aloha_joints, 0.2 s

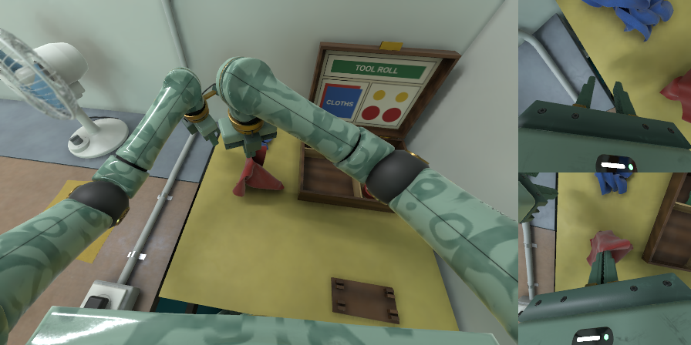R joints 70 0 -62 89 102 -141 107, 489 43 945, 20 1 -98, 32 -95 5, 2. L joints 54 15 -31 79 72 -121 18, 610 179 869, 24 -7 -97, -76 -64 -15, 34. Torso joints 304. Base. Head 3 54. Camera 152 4 1329, 58 3 -81, 5 -100 0
[0.937, 0.262, -0.537, 1.377, 1.259, -2.105, 0.310, 0.31, 1.228, -0.005, -1.089, 1.555, 1.773, -2.467, 1.867, 0.02, 0.304, 0.000, 0.000, 0.000, 0.051, 0.949]

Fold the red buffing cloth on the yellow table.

[0.934, 0.265, -0.537, 1.384, 1.266, -2.108, 0.301, 0.31, 1.225, -0.003, -1.095, 1.563, 1.773, -2.466, 1.874, 0.00, 0.304, 0.000, 0.000, 0.000, 0.053, 0.949]
